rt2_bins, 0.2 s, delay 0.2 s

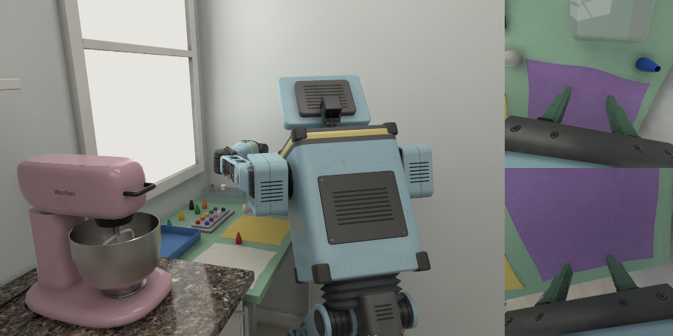R 537 3 59, 0 -1 -100, 84 -54 0, 56. L 637 154 62, 0 0 -100, 84 -54 0, 56. Base. Camera -1064 485 609, 96 -17 -24, -18 -98 -3

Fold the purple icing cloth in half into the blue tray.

0 128 126 120 128 128 129 125 128 128 120 128 128 129 124 128 128 128
